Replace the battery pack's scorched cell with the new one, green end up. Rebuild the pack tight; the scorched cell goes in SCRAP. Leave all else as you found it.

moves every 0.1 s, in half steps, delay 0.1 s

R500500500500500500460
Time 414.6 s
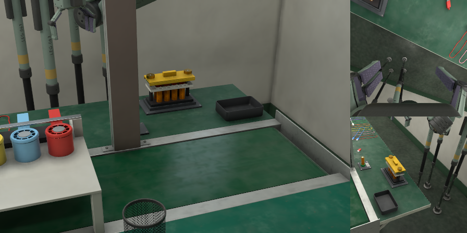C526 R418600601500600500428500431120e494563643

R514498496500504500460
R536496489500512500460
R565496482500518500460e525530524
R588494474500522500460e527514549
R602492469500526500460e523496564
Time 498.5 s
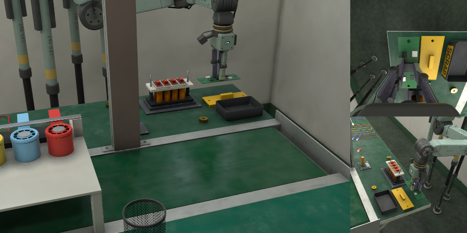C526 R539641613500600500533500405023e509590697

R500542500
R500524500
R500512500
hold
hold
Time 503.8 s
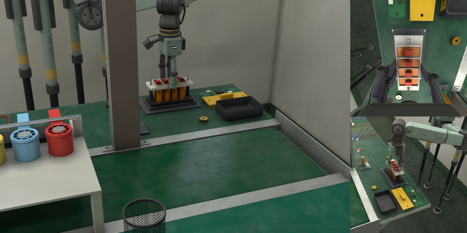C526 R495630588500600500533500405057e508578677

R500442500
R497432499
R492426495
R477428486
R456444474
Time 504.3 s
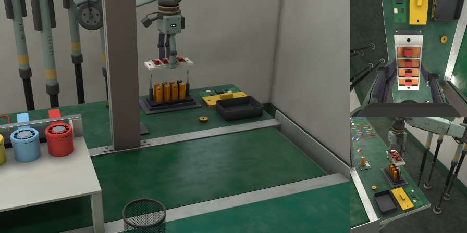C526 R494614588500600500533500405057e506571676

R435474459
R417500447
R411522444
R413536447
R421552452
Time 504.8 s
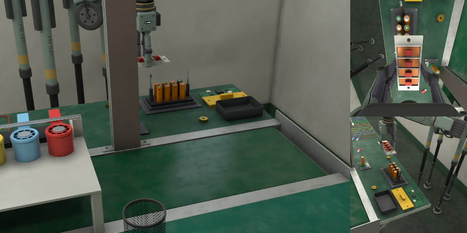C526 R472613574500600501533501405057e501566658

R428566456
R443580463
R456590474
R469596482
R481596489
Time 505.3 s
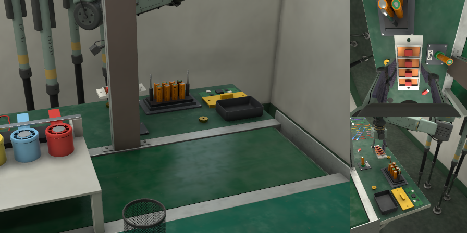C526 R458633565500600501533500405057e499572646

R491578494
R496560498
R500536500
R500524500
R501510502
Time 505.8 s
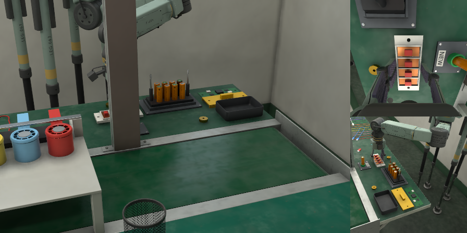C526 R456650564500600500533500405057e500581642

hold
hold
R500500500
R500500500500502500510
hold
hold
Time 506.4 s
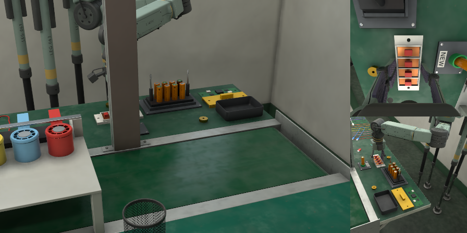C526 R456651564500600500532500405059e500581642

hold
hold
hold
R500480500
R501458502500498500460
R507428503500498500460
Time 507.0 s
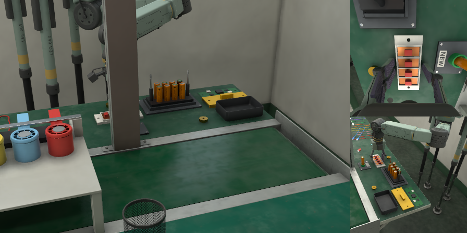C526 R456648564500600500532500405067e500579643

R512410507500500500460
R525406517500500500461
R539414527
R555426536
R566438543
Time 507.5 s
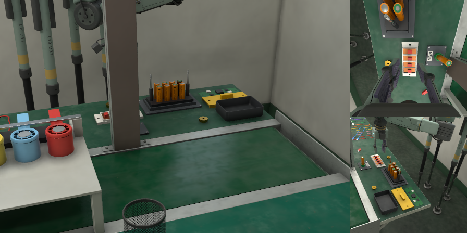C526 R462624569500600499533500405035e501569653

R574456552
R581468555501506497500
R584480555497530488500
R587490556495554477500
R585498557496566472500
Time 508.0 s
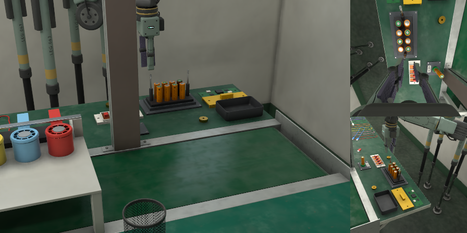C526 R484615583506600497517496402025e505569673

R583506553497568471500
R569520543502566470500
R551536531504562469500
R525548517504540481500
R509552506
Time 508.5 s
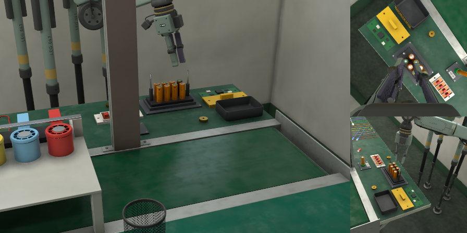C526 R502620595527595487458499409025e507576690

R502542499
R499524498
hold
hold
R500500500
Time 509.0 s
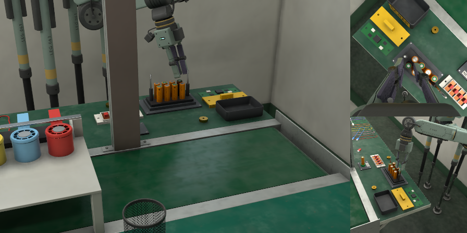C526 R502628595528595487456500410025e508578690

hold
hold
R498508501499500498500
R498516501
R501518502
R500516500
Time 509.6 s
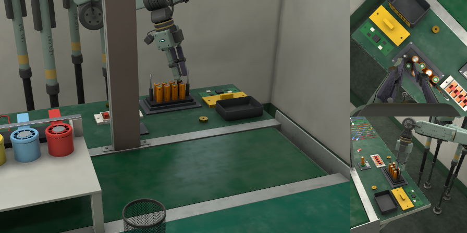C526 R502630595528595486456500410025e508579691

R497510502
R494506502502500503500
R500506500507500514500
R503508498512500526500
R505508497514500529500
